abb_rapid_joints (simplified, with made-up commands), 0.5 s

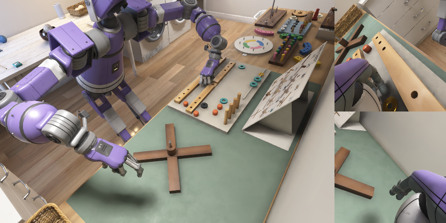R joints 85 82 -48 99 93 -62 -11, 511 -396 173, 0 0 -100, 91 41 0, 96, tips 15 -12 123, 24 105 124, 6 106 125, -10 40 66. L joints 105 76 -99 101 122 -53 -91, 426 288 14, 14 -1 -99, 8 100 0, 23, tips 16 -20 106, 17 -74 107, 6 -44 75, -10 -41 66. Torso joints 386. Base. Camera 876 -542 736, -49 52 -70, 79 61 -10
T_ROB_R: MoveAbsJ [85.0,82.1,-47.9,98.9,93.4,-61.6,-10.8], v10, fine, tool0;
T_ROB_R: g_MoveTo 96.0;
T_ROB_R: Set_thumb [15.1,-12.3,123.0];
T_ROB_R: Set_index [23.7,105.4,124.3];
T_ROB_R: Set_middle [6.1,106.3,125.3];
T_ROB_R: Set_ring [-10.2,40.4,66.4];
T_ROB_L: MoveAbsJ [105.4,76.1,-98.8,101.4,121.7,-53.5,-90.5], v10, fine, tool0;
T_ROB_L: g_MoveTo 23.4;
T_ROB_L: Set_thumb [16.4,-20.2,106.2];
T_ROB_L: Set_index [16.8,-73.6,106.9];
T_ROB_L: Set_middle [5.9,-43.5,74.6];
T_ROB_L: Set_ring [-9.9,-40.6,66.3];
Set_torso [386.1];
Set_base [0.0,0.0,0.0];

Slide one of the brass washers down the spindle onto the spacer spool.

T_ROB_R: MoveAbsJ [85.0,82.0,-47.9,98.9,93.3,-61.6,-10.8], v10, fine, tool0;
T_ROB_R: Set_thumb [14.9,-12.0,123.1];
T_ROB_R: Set_middle [5.4,106.3,125.3];
T_ROB_R: Set_ring [-10.2,40.4,66.3];
T_ROB_L: MoveAbsJ [105.2,76.1,-98.8,101.2,121.6,-53.3,-90.8], v10, fine, tool0;
T_ROB_L: g_MoveTo 16.4;
T_ROB_L: Set_thumb [17.3,-26.1,106.2];
T_ROB_L: Set_index [16.8,-68.1,107.9];
T_ROB_L: Set_middle [5.9,-43.6,74.7];
T_ROB_L: Set_ring [-9.9,-40.6,66.7];
Set_base [0.0,0.1,0.0];
